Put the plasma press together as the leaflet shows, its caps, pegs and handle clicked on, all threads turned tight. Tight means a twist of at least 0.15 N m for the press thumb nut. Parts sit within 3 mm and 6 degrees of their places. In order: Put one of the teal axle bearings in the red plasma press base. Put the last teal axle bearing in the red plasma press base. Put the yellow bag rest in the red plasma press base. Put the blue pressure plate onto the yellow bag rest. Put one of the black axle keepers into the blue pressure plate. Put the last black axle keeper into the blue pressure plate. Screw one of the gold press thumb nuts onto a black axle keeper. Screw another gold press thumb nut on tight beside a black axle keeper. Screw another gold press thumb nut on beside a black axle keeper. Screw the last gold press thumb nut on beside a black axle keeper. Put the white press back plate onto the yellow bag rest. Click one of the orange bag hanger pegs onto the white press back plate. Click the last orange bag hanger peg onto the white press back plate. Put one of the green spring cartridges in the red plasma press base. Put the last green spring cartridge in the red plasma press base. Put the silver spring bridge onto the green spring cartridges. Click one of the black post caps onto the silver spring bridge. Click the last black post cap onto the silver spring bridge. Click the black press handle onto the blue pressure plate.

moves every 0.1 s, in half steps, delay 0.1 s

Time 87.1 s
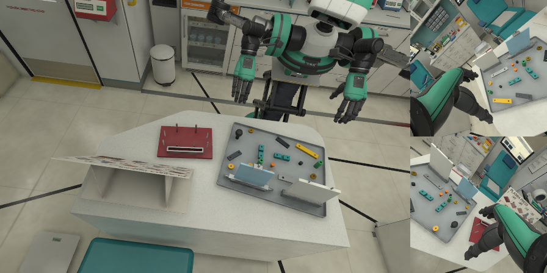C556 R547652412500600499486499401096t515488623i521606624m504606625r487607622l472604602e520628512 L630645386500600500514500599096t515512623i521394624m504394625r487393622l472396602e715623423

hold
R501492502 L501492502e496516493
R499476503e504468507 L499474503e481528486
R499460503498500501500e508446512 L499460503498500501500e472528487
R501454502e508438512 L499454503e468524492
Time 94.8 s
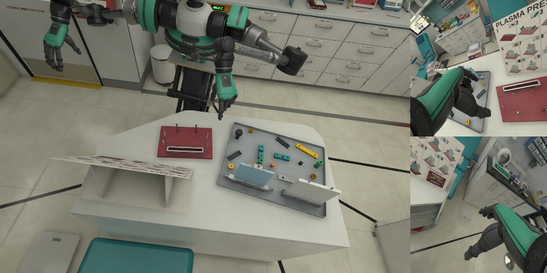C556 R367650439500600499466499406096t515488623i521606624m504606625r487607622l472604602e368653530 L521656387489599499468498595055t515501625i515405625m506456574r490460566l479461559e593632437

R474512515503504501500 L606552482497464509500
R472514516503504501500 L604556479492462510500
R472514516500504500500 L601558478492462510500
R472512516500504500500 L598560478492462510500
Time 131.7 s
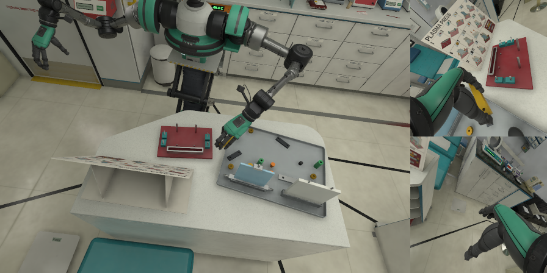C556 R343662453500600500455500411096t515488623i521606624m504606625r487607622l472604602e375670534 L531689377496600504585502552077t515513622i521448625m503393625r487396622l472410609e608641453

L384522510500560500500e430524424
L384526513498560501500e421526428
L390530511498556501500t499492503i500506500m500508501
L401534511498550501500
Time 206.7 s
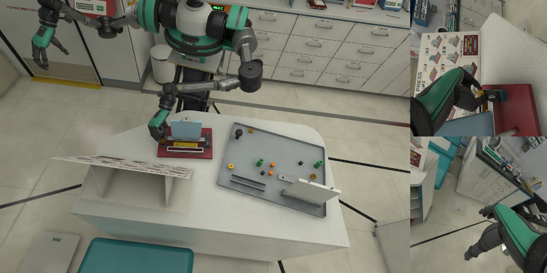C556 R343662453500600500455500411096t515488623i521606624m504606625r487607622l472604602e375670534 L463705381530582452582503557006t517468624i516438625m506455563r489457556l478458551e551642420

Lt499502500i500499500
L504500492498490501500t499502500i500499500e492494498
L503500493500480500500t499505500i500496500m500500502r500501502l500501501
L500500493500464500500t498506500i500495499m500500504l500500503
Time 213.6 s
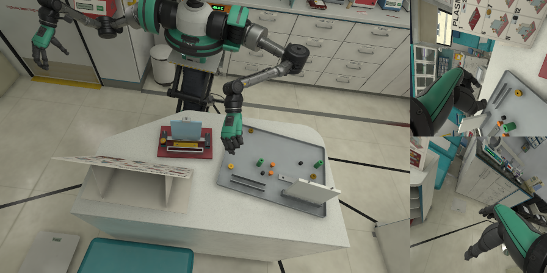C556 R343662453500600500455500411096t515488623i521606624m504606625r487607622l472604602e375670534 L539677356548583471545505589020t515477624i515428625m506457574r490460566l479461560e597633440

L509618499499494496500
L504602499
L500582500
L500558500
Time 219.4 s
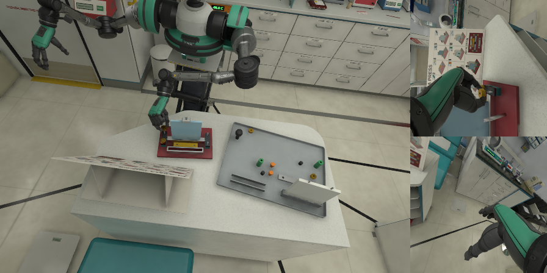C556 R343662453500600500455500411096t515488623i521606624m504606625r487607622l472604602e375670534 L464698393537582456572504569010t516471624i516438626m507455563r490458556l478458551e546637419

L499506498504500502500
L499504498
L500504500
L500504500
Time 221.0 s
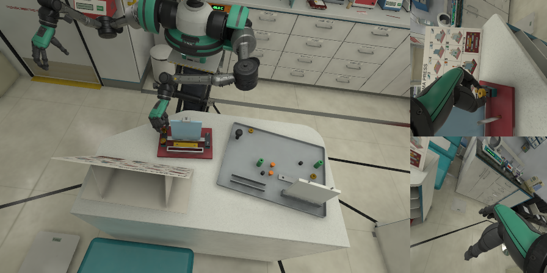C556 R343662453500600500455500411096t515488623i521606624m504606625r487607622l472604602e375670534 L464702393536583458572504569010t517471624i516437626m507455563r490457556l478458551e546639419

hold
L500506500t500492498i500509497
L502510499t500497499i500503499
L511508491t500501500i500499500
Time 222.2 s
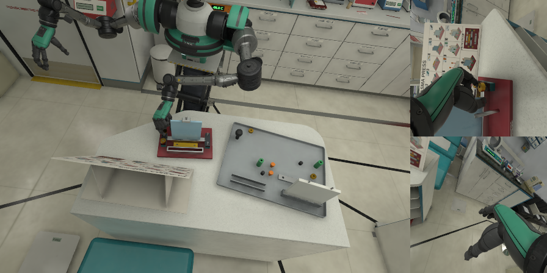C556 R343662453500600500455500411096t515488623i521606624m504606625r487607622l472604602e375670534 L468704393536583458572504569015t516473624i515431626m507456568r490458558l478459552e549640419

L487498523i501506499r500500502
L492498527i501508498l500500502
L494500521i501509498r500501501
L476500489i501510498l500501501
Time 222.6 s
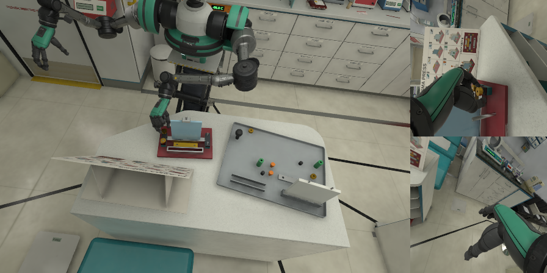C556 R343663453500600500455500411096t515488623i521606624m504606625r487607622l472604602e375670534 L464704397536583458572504569016t516473624i515428626m507456569r490458560l478459554e546640419

L458498463i501509498
L474498469i500502500m500500501r500500501l501501501
L505500489i500497501m500500502r500500502l501500502
L522500493e521492498
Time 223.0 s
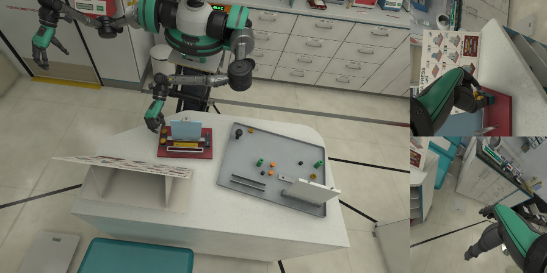C556 R343662453500600500455500411096t515488623i521606624m504606625r487607622l472604602e375670534 L458704393536583458572503569014t516476625i516437624m507456569r490459561l478460555e541641419

L526502488t498497500i500497501m500500502r500500502e521490498
L523502480l500500501
L517502472t494498500
L509502470t494495499
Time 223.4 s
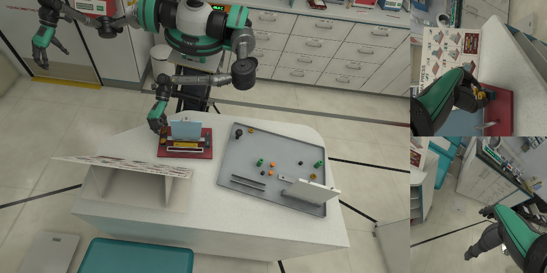C556 R343662454500600500455500411096t515488623i521606624m504606625r487607622l472604602e375670534 L462704392536583458572503569017t519477625i516433626m507457571r490459564l479460557e544640419

L504500478t495492499
L522498512t498492499
L541498540t500492499
L527500533t502498499
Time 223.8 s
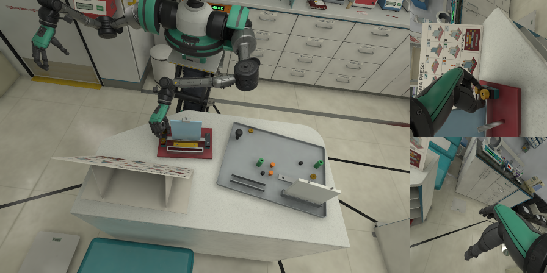C556 R343662453500600500455500411096t515488623i521606624m504606625r487607622l472604602e375670534 L464704388536583458572503569015t512475625i516432626m507456572r490459564l478460558e548640419

L498500511t502502500i499501500m500500502r500500501l500501501
L480502506t502503500i500505499
L476500511i500506499
L480500521t501501500i501505499
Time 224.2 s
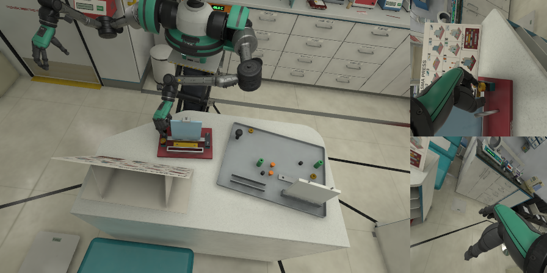C556 R343662453500600500455500411096t515488623i521606624m504606625r487607622l472604602e375670534 L468704392536583458572504569013t514471624i514430626m507457573r490459564l478461558e549640419

L485498524i501506499
L493498526i501508498e486496500
L496500519i502509498
L477500491i502510498
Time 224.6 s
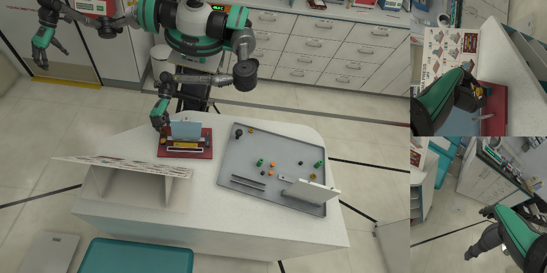C556 R343663453500600500455500411096t515488623i521606624m504606625r487607622l472604602e375670534 L464704397536583458572504569015t515473624i514428626m507456574r490459565l478461559e546640419

L458500463i501509498
L474498469i500501500
L505500489i499496501r500500501
L522500493
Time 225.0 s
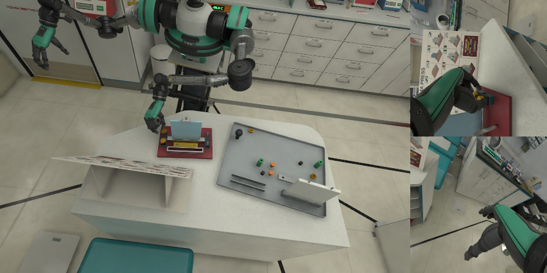C556 R343662453500600500455500411096t515488623i521606624m504606625r487607622l472604602e375670534 L458704393537583458572503569014t516476625i516438624m507456574r490459565l478461559e541641419

L526502488t498497500
L523502480t496498500
L517502472t494498500
L509502470t494495499e507492500
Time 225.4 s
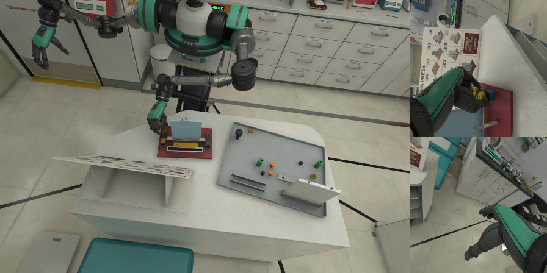C556 R343662454500600500455500411096t515488623i521606624m504606625r487607622l472604602e375670534 L461704392536583458572503569015t519475625i515434625m507456574r490459566l478461559e545641419

L504500478t495492499
L524498511t498492498
L543498539t500492499
L527498533t502498500
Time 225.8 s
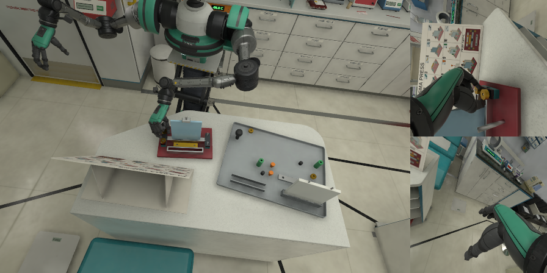C556 R343663453500600500455500411096t515488623i521606624m504606625r487607622l472604602e375670534 L465704389536583458572503569013t512473624i515433625m507456574r490459566l478461559e548640419

L496500512t503502500l501500501
L478502507
L474500512i501504500
L479500519t500501501
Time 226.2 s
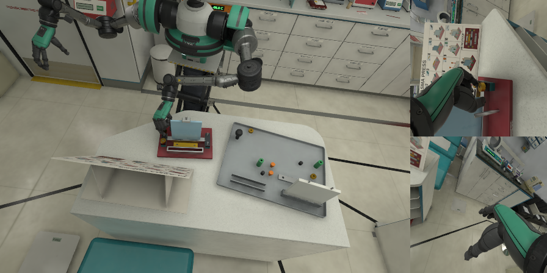C556 R343662453500600500455500411096t515488623i521606624m504606625r487607622l472604602e375670534 L467704393536583458572504569013t515472624i514431626m507456574r490459566l479461559e549640419

L487500523i501506499
L493500526
L497500521i501508498
L477500491i501510498e474496501
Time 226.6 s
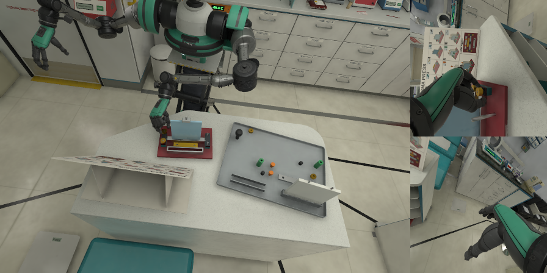C556 R343663453500600500455500411096t515488623i521606624m504606625r487607622l472604602e375670534 L464704396536583458572504569015t515473625i514428626m507456574r490459566l479461560e546641419

L458500463e458498502
L474498469i500502500
L503500491i500497501
L522500493t499496499
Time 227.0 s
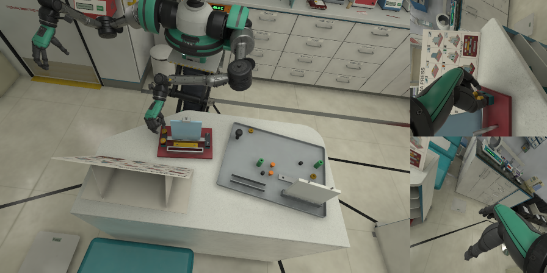C556 R343662453500600500455500411096t515488623i521606624m504606625r487607622l472604602e375670534 L458704393537583458572503569015t516477625i515437625m507456574r490459566l479461560e541641419

L526500488t498496498i499497500
L523502480
L516502473t495496499i500499500
L507500471t495494499
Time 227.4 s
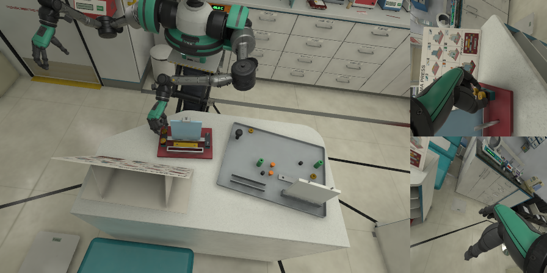C556 R343662454500600500455500411096t515488623i521606624m504606625r487607622l472604602e375670534 L462704392536583458572503569016t518477624i515434625m507456574r490459566l479461560e545641419

L504500478t496492499
L524500511t499491499
L543498539t500492499e534490501
L526498531t502498500e517492501
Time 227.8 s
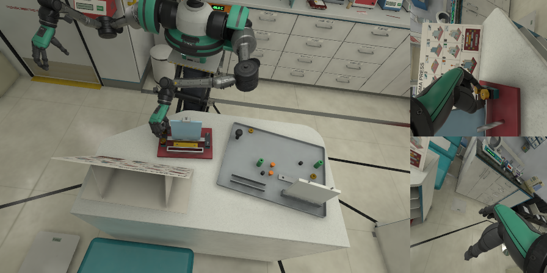C556 R343663453500600500455500411096t515488623i521606624m504606625r487607622l472604602e375670534 L465704389536583458572504569013t513472624i515433625m507456574r490459566l479461560e548641419

L496498512t502503501m499500501
L481502508
L477502513i500504499
L479500519
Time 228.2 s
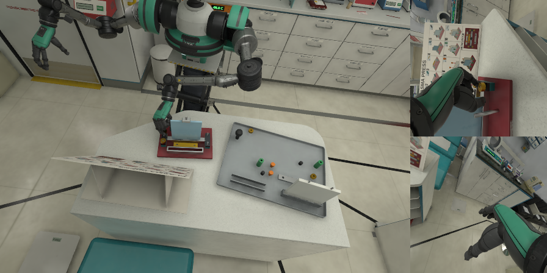C556 R343662453500600500455500411096t515488623i521606624m504606625r487607622l472604602e375670534 L468704393536583458572504569013t514471624i515431626m506456574r490459566l479461560e549640419

L485498524i501506499
L493498526i501507499
L496500519i501509499
L477500491i501510499
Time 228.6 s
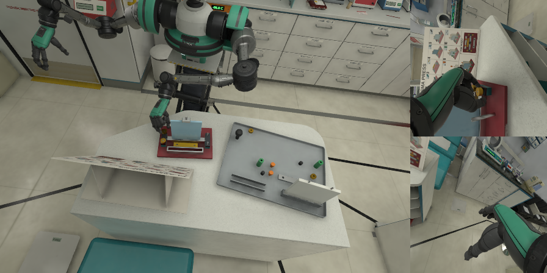C556 R343663453500600500455500411096t515488623i521606624m504606625r487607622l472604602e375670534 L464704396536583458572504569015t515473625i515428626m506456575r490459566l479461560e546641419

L459500465
L476500471i500502499
L503500491i499497500
L521500491i499496500e516494499
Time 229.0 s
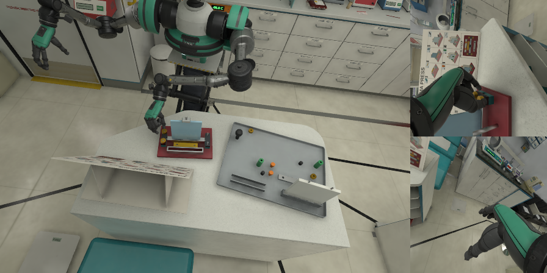C556 R343662453500600500455500411096t515488623i521606624m504606625r487607622l472604602e375670534 L458704393537583458572503569014t515476625i516438625m506456574r490459566l479461560e541642419

L524502489t499496499e516492499
L518502488t497497499
Lt495497499
Lt495496499
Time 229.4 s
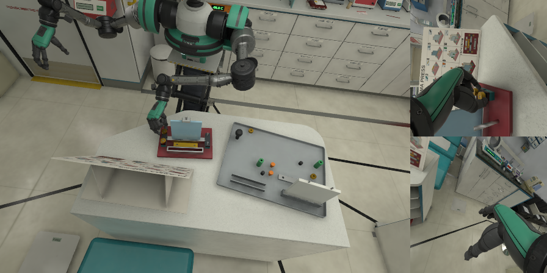C556 R343662454500600500455500411096t515488623i521606624m504606625r487607622l472604602e375670534 L461704392536583458572503569015t518475625i515434625m506456575r490459566l479461560e544640419

Lt495494499
hold
L503500491t496492498
L508498483t496491498
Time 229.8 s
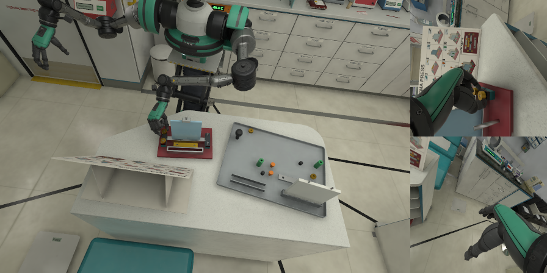C556 R343662453500600500455500411096t515488623i521606624m504606625r487607622l472604602e375670534 L462704392536583458572503569017t515477625i515434625m506456575r490459566l479461560e544640419

L508498476
L502498474t498490498
L509498492t501490498
L534498526
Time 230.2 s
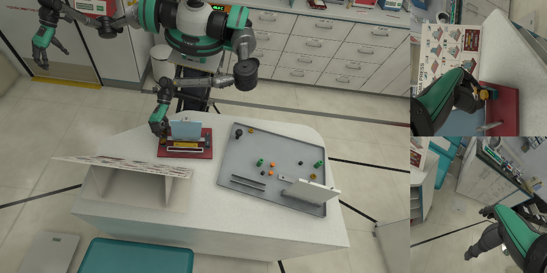C556 R343662453500600500455500411096t515488623i521606624m504606625r487607622l472604602e375670534 L464704388536583458572503569014t511474624i515434625m506456575r490459566l479461560e546640419

L538498539t503495499
L513500523t503503501
L488502508t502506502
L477500508i501504500
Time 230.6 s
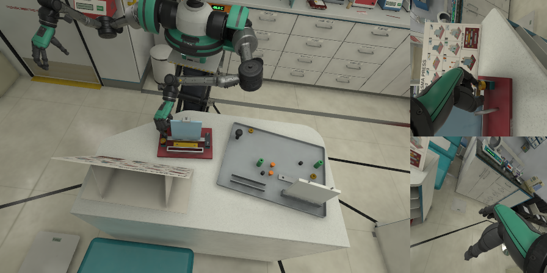C556 R343662453500600500455500411096t515488623i521606624m504606625r487607622l472604602e375670534 L469704393536583458572504569008t513467623i514430626m506456575r490459566l479461560e551640419

L477500516i501504500e476496499
L483500521t500502500i501505499
L489498524i501507499
L498500526i501508499
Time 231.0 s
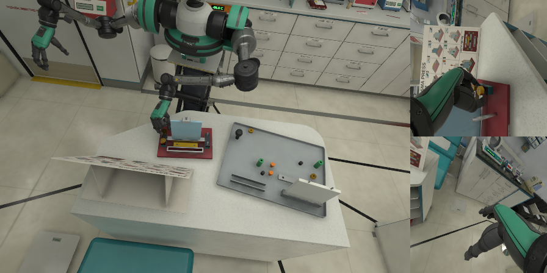C556 R343662453500600500455500411096t515488623i521606624m504606625r487607622l472604602e375670534 L465704394536583458572504569014t515472624i514429626m506456575r490459566l479461560e546640419

L489500509i501509498
L467500476i501510498
L463500462i501507498
L488500479i500499500
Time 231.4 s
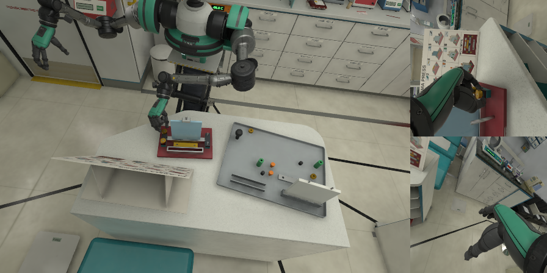C556 R343662453500600500455500411096t515488623i521606624m504606625r487607622l472604602e375670534 L461704395536583458572504569012t515473624i516436625m506456574r490459566l479461560e543641419

L512500492i499496501
L523502492t500495499
L525502483t498496500
L521502477t497496500
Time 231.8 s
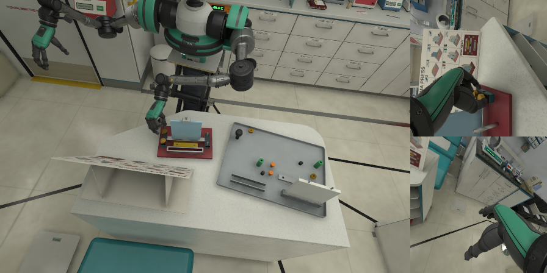C556 R343662454500600500455500411096t515488623i521606624m504606625r487607622l472604602e375670534 L460704393536583458572503569014t518475624i515435625m506456575r490459566l479461560e543641419

L514502471t496495500e512492499
L504502471t496492499
L511500491t498491498
L534498526t499491498
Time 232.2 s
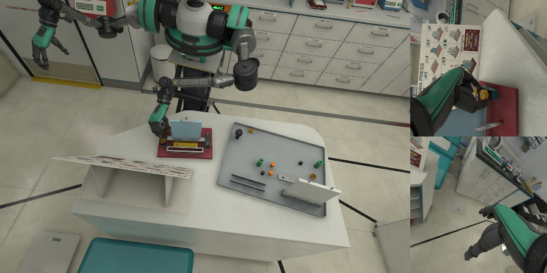C556 R343662453500600500455500411096t515488623i521606624m504606625r487607622l472604602e375670534 L464705388536583458572503569017t514477625i515434625m506456575r490459566l479461560e546640419

L540498538
L513500523t501501500
L488502508t502504501
L477500508
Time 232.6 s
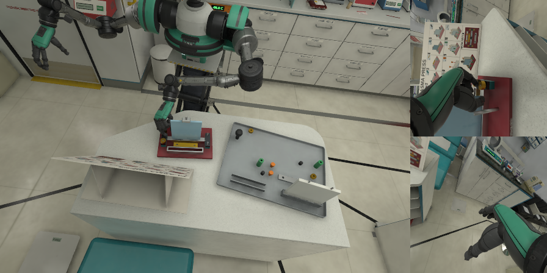C556 R343662453500600500455500411096t515488623i521606624m504606625r487607622l472604602e375670534 L469704393536583458572504569010t513469623i515430626m506456575r490459566l479461560e551640419

L477500516i501503499
L481500522i501504499
L488500525i501506499e483496499
L496500527i501508499
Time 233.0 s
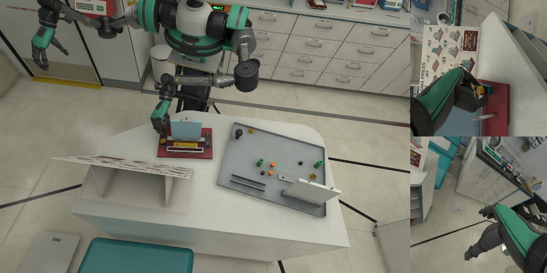C556 R343663453500600500455500411096t515488623i521606624m504606625r487607622l472604602e375670534 L465704394536583458572504569015t515473624i515428626m506456575r490459566l479461560e547641419

L491500508i501509499
L467500476i501510498
L463500462
L488500479i499499500
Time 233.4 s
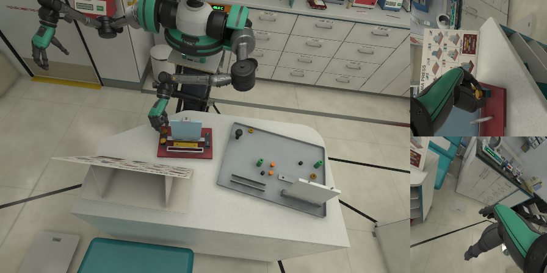C556 R343662453500600500455500411096t515488623i521606624m504606625r487607622l472604602e375670534 L461704395536583458572504569011t515473624i516436625m506456575r490459566l479461560e543641419

L512498492i499496501
L522500490t499496499
L525502483t498497499
L521502477t495497499
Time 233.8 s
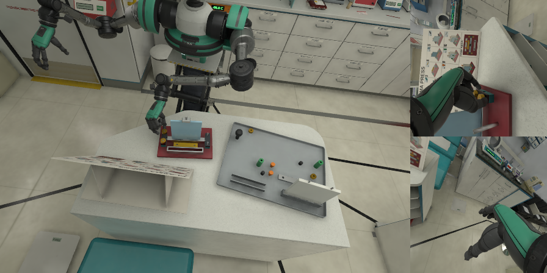C556 R343662454500600500455500411096t515488623i521606624m504606625r487607622l472604602e375670534 L460704393536583458572503569014t518474625i515435625m506456575r490459566l479461560e543641419

L514502471t494496499i500499500
L504502471t494493499e504492499
L509500489t497491499
L534498526
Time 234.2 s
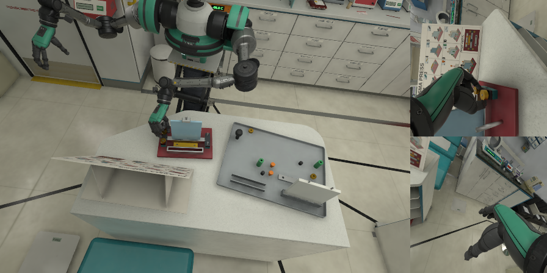C556 R343662453500600500455500411096t515488623i521606624m504606625r487607622l472604602e375670534 L464705389536583458572503569017t514478625i515434625m506456575r490459566l479461560e546641419

L540498538t501494499
L514500524t502501500
L488500508t502503501
L477500508
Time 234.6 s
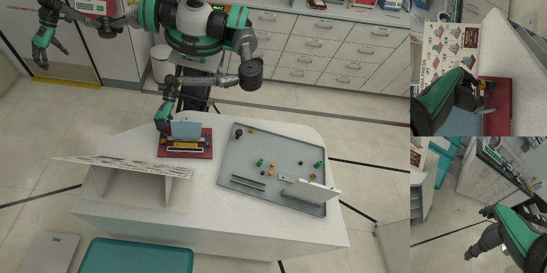C556 R343662453500600500455500411096t515488623i521606624m504606625r487607622l472604602e375670534 L469704393536583458572504569011t513470624i515430626m506456575r490459566l479461560e551640419

L477500516i501504499
L483500521
L489500524i501507499
L496500527
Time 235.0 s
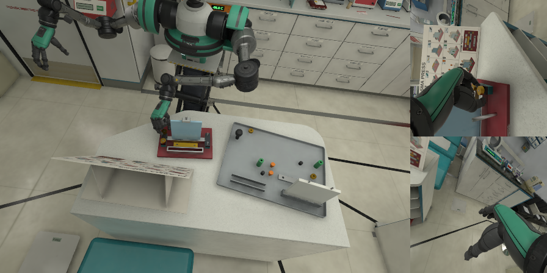C556 R343663453500600500455500411096t515488623i521606624m504606625r487607622l472604602e375670534 L465705394536583458572504569015t515473625i515428626m506456575r490459566l479461560e547641419

L489500509i500510499
L466500477i501511498e467496501
L461500463i500508498
L488500479i500499500
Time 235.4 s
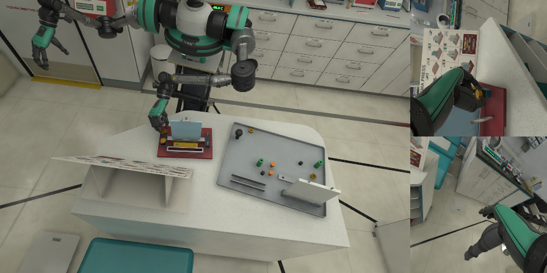C556 R343662453500600500455500411096t515488623i521606624m504606625r487607622l472604602e375670534 L461705395536583458572504569011t515473625i515436625m506456574r490459566l479461560e543641419

L513500491i499496501
L522500490t499496499
L525502483t498497499i500497500
L521502477t496497499
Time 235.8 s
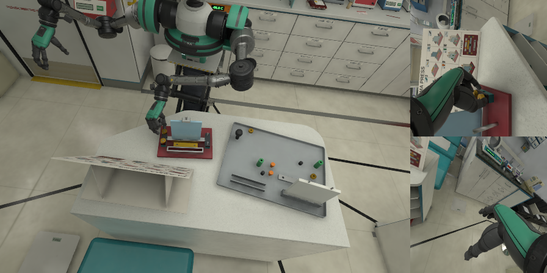C556 R343662454500600500455500411096t515488623i521606624m504606625r487607622l472604602e375670534 L460704393536583458572503569014t518475625i515435625m506456575r490459566l479461560e543641419

L514502471t495495499i500499500
L504500471
L509500489t497492498
L534500526t499492498
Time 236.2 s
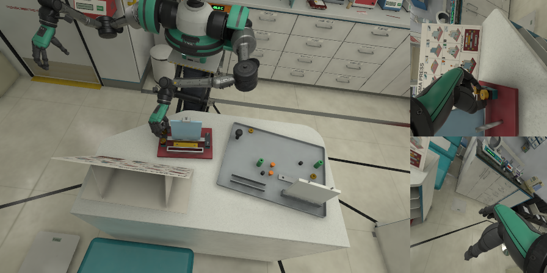C556 R343662453500600500455500411096t515488623i521606624m504606625r487607622l472604602e375670534 L464705388536583458572503569017t514477625i515433625m506456575r490459566l479461560e546641419

L540500538t500494499e532492501
L516500523t501500501
L488500508t502503501
L477500508
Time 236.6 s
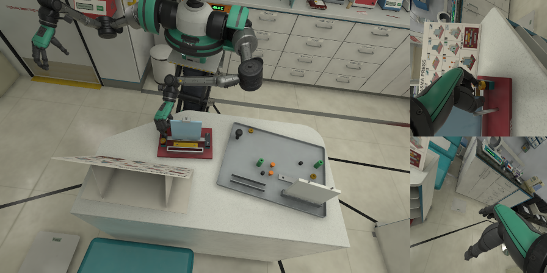C556 R343663453500600500455500411096t515488623i521606624m504606625r487607622l472604602e375670533 L469705392536583457572504569011t513469623i515431626m506456575r490459566l479461560e551640419

L477500516t501502500i500503499
L483500521i500504499
L491498526i501506499
L496498527
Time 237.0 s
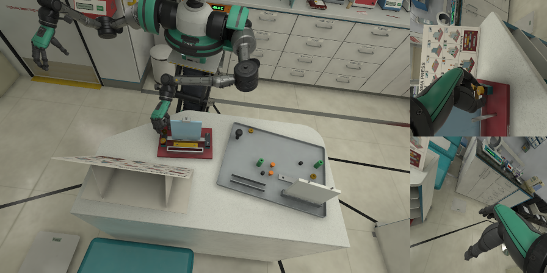C556 R343663453500600500455500411096t515488623i521606624m504606625r487607622l472604602e375670533 L465705394536583458572504569015t515473624i514429626m506456575r490459566l479461560e546641419

L489500509i501509499
L466500477i501510498
L461500463i500508499
L488500479i499500500
